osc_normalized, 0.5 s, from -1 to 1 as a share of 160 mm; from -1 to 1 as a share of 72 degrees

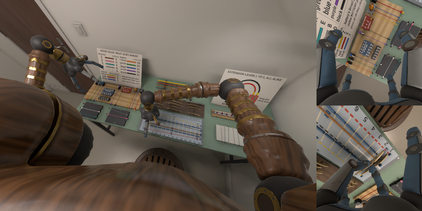R 390 156 883, 0 0 -100, -2 100 0, 0, tips 0 -10 179, 132 0 169, 0 9 179, -136 0 166. L 520 633 1063, 21 -27 -94, -37 -91 18, 195, tips 0 110 179, 110 0 179, 0 -110 179, -110 0 179. Base. Camera 100 22 1635, 48 12 -87, 25 -97 0

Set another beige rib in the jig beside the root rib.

[0.000, -0.003, -0.107, 0.011, -0.004, 0.002, 1.00, 0.000, 0.000, 0.000, 0.000, 0.000, 0.000, 0.000, 0.000, 0.000, 0.000, 0.000, 0.000, 0.000, 0.000, 0.000, 0.000, 0.000, 0.000, -1.00, 0.000, 0.000, 0.000, 0.000, 0.000, 0.000, 0.000, 0.000, 0.000, 0.000, 0.000, 0.000, 0.000, 0.000, 0.000]
